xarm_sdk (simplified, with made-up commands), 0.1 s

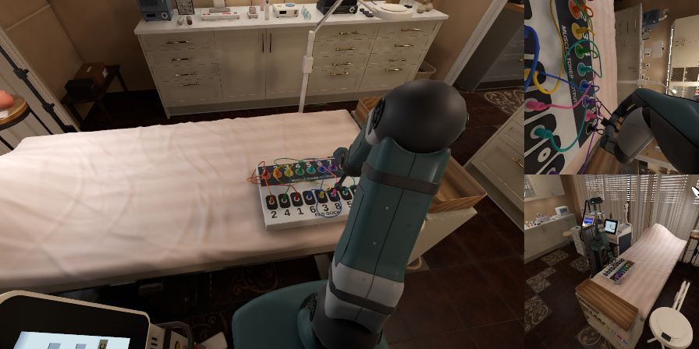R 532 -295 165, 13 -64 -75, 98 19 0, 0, tips 18 35 106, 19 55 108, 7 45 63. Base. Head -12 49. Camera 16 157 798, 64 -14 -75, -21 -98 0
arm.set_servo_cartesian([532.4, -295.1, 165.2, 179.7, 41.1, 100.7])
arm.set_gripper_position(0)
arm.move_thumb(18.4, 35.3, 106.0)
arm.move_index(18.8, 55.0, 108.3)
arm.move_middle(6.7, 45.2, 63.2)
base.move(0.0, 0.0, 0.0)
head.move(-12.3, 48.9)

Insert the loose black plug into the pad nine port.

arm.set_servo_cartesian([499.2, -330.0, 146.1, 180.4, 46.3, 99.2])
arm.set_gripper_position(3)
arm.move_thumb(20.8, 56.3, 92.1)
arm.move_index(23.6, 33.4, 91.8)
arm.move_middle(6.8, 45.3, 63.1)
base.move(0.1, 0.0, 0.0)
